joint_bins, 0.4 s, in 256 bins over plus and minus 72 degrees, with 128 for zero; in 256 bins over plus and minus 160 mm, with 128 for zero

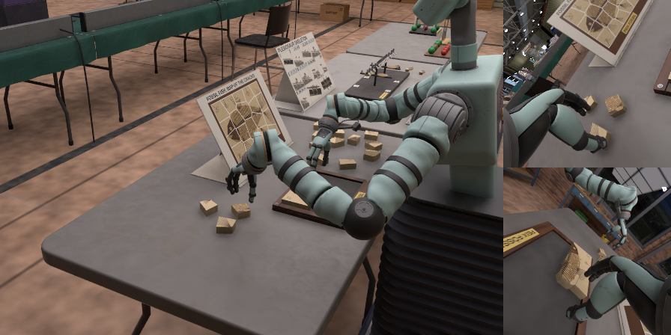R joints 53 30 -46 109 84 -75 11, 428 46 75, -1 15 -99, 18 97 15, 58, tips 13 4 104, 18 75 106, 4 75 106. L joints 23 58 2 106 86 -85 25, 520 372 103, 1 -1 -100, -94 34 -1, 51, tips 13 -7 105, 18 -71 106, 3 -70 105. Torso joints 182. Base. Camera -55 1443 771, 41 -80 -44, -88 -47 2

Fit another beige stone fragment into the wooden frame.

124 144 132 142 109 114 177 159 128 131 128 128 126 128 128 127 128 128 128 128 128 128 128 128 163 128 128 128 128 128 128 128 128 128 128 128 128 128
